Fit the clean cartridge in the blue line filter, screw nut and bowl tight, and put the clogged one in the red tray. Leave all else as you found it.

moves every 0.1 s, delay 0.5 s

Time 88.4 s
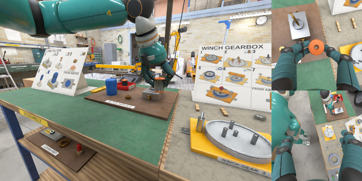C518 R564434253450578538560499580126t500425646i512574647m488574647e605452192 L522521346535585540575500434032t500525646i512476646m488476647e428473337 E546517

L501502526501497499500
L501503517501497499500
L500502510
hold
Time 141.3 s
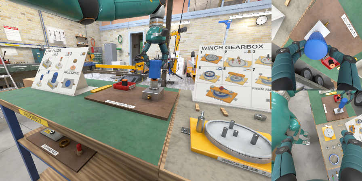C517 R564434251450578538560499580126t500425646i512574647m488574647e605452191 L522508377500600500403500476048t500532645i512466646m488467646e461465336 E546517

L500509500
L500506500
L500504500
hold
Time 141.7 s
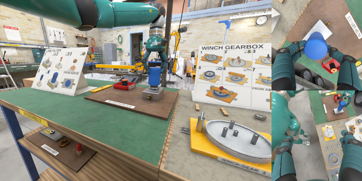C517 R564434251450578538560499580126t500425646i512574647m488574647e605452191 L522517377500600500403500476048t500532645i512466646m488467646e460470337 E546517

hold
L500503501501524501500
L501503501501549501500
L502503501500560500500t500469489m500526492
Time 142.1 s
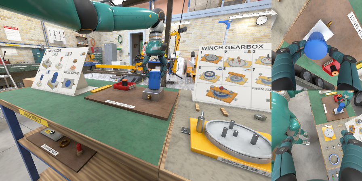C517 R564434251450578538560499580126t500425646i512574647m488574647e605452191 L522521377501600499403500476048t500532645i512466646m488467646e460471337 E546517

L503503501500561500500
L503503500500561500500
L503503499501561500500
L503503498501561500500
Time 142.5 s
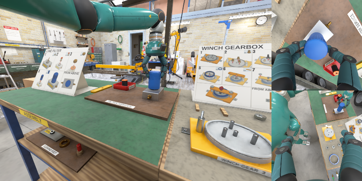C517 R565434253450578538560499580126t500425646i512574647m488574647e605452192 L523521379501600500402501480048t500532645i512466646m488467646e460471338 E546517

L503503497500562501500
L503503497500562501500
L502503496500562500500t500467488
L501503495500561500500
